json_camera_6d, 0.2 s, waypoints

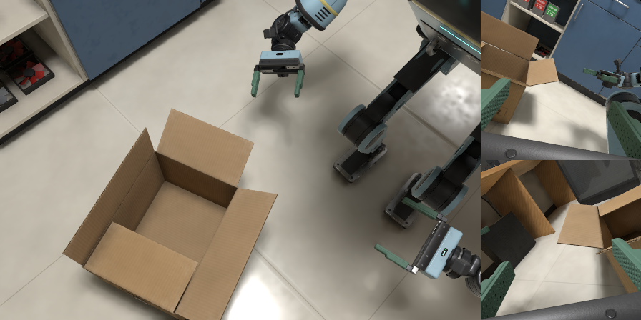R 94 -185 1127, -19 91 -36, -93 -6 35, 110. L 336 142 907, -81 -50 29, 55 -82 13, 110. Camera 1332, 3 -43 -90
{"right": {"position": [0.094, -0.185, 1.127], "rotation": [-0.303, -0.400, -0.865, -0.933, -0.059, 0.354], "gripper": 0.110}, "left": {"position": [0.336, 0.142, 0.907], "rotation": [-0.173, -0.263, -0.949, 0.555, -0.822, 0.127], "gripper": 0.110}}

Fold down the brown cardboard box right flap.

{"right": {"position": [0.092, -0.165, 1.168], "rotation": [-0.296, -0.406, -0.865, -0.935, -0.061, 0.349], "gripper": 0.110}, "left": {"position": [0.334, 0.163, 0.949], "rotation": [-0.170, -0.272, -0.947, 0.556, -0.820, 0.135], "gripper": 0.110}}
